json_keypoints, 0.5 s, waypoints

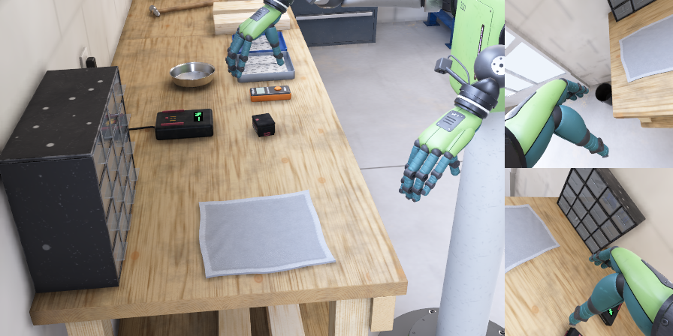R 618 0 263, 0 0 -100, 92 40 0, 96, tips 15 -12 123, 21 106 124, 4 106 125, -13 107 122, -28 104 102. L 362 452 206, 0 0 -100, -92 -40 0, 96, tips 15 12 123, 21 -106 124, 4 -106 125, -13 -107 122, -28 -104 102. Camera 755 1348 810, -7 -85 -52, -99 11 -4
{"right": {"points": [618.3, -0.2, 383.4, 565.1, -23.4, 263.4, 671.4, 23.1, 263.4], "thumb": [14.9, -12.0, 123.1], "index": [21.1, 105.6, 124.3], "middle": [3.9, 106.3, 125.3], "ring": [-12.6, 106.7, 121.6], "little": [-28.1, 104.3, 102.2]}, "left": {"points": [362.3, 451.9, 326.0, 309.2, 428.8, 205.9, 415.5, 475.2, 206.0], "thumb": [15.0, 11.9, 123.1], "index": [21.1, -105.6, 124.2], "middle": [4.0, -106.2, 125.3], "ring": [-12.6, -106.9, 121.5], "little": [-28.2, -104.4, 102.2]}}

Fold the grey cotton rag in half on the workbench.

{"right": {"points": [627.1, 16.7, 371.3, 587.2, -1.3, 249.2, 677.8, 37.3, 253.7], "thumb": [15.0, 0.3, 124.5], "index": [21.1, 91.9, 125.8], "middle": [3.9, 93.0, 125.3], "ring": [-12.5, 93.2, 121.7], "little": [-28.1, 95.3, 106.2]}, "left": {"points": [365.1, 449.9, 297.7, 331.8, 431.2, 173.9, 422.6, 466.8, 182.8], "thumb": [15.1, -1.3, 124.5], "index": [21.1, -91.9, 125.8], "middle": [4.0, -92.9, 125.3], "ring": [-12.5, -92.8, 121.6], "little": [-28.2, -95.3, 106.2]}}
